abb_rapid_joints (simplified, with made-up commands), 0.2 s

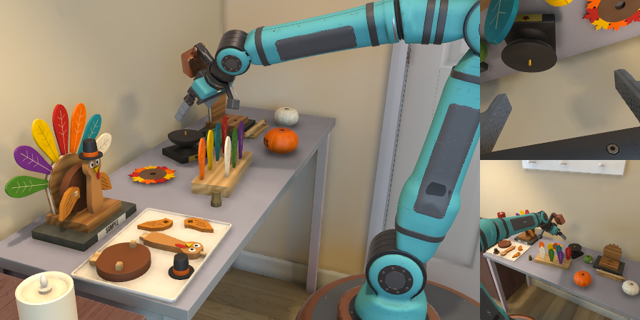R joints 0 -15 120 -26 40 32, 621 -60 179, 59 -28 -76, 33 94 -10, 108. Base. Camera 109 1137 556, 28 -88 -37, -95 -31 2
MoveAbsJ [-0.4,-15.4,120.2,-26.1,40.4,32.3], v10, fine, tool0;
g_MoveTo 108.2;
Set_base [0.0,0.0,0.0];

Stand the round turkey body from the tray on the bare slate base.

MoveAbsJ [-7.0,-18.0,123.2,-22.1,37.5,26.6], v300, fine, tool0;
Set_base [0.1,0.2,0.0];
